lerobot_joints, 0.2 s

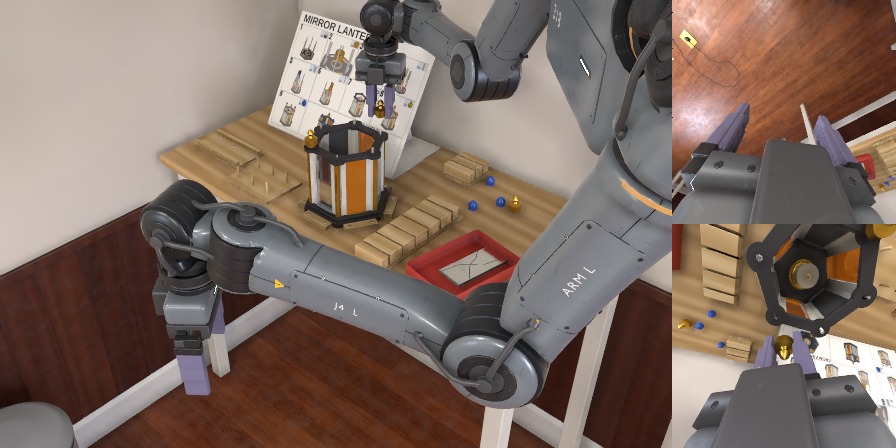R joints 12 22 70 68 -56 -95 -91, 276 -689 203, 0 0 -100, 97 -24 0, 26. L joints 16 -6 -21 85 1 -103 21, 496 63 246, 0 0 -100, 0 -100 0, 94. Torso joints 656. Base. Camera 282 712 917, 6 -81 -58, -100 -5 -3
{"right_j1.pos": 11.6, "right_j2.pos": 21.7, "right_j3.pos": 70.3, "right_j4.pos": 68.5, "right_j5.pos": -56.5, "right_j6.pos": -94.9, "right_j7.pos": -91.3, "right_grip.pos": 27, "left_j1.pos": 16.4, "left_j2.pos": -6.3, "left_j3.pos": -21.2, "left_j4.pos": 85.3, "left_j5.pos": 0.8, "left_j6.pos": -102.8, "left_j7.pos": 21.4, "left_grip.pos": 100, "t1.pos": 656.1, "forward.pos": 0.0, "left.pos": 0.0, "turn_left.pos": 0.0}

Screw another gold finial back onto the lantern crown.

{"right_j1.pos": 15.7, "right_j2.pos": 28.5, "right_j3.pos": 64.4, "right_j4.pos": 59.5, "right_j5.pos": -60.7, "right_j6.pos": -93.2, "right_j7.pos": -100.0, "right_grip.pos": 0, "left_j1.pos": 16.4, "left_j2.pos": -6.4, "left_j3.pos": -21.2, "left_j4.pos": 85.3, "left_j5.pos": 0.8, "left_j6.pos": -102.9, "left_j7.pos": 21.3, "left_grip.pos": 100, "t1.pos": 656.1, "forward.pos": -0.1, "left.pos": 0.0, "turn_left.pos": 0.0}
